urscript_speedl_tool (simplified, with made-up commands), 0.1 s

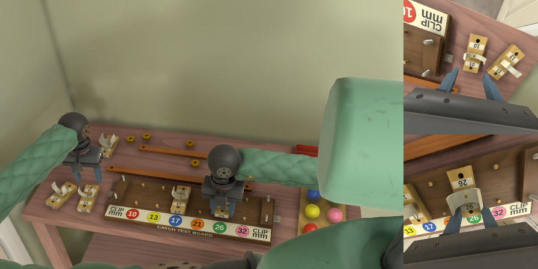R 47 973 742, 0 100 0, 98 0 -20, 41. L -364 957 860, 0 100 0, -100 0 10, 56. Base. Camera 1022, -1 67 74, 100 1 0

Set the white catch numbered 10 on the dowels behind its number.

right: speedl(in_tool([0.005, 0.005, 0.033, 0.00, 0.00, 0.00]), a=5)
right: rq_move(180)
left: speedl(in_tool([-0.002, -0.003, 0.102, 0.00, 0.04, -0.03]), a=5)
left: rq_move(126)
set_base([0.000, 0.000, 0.00])
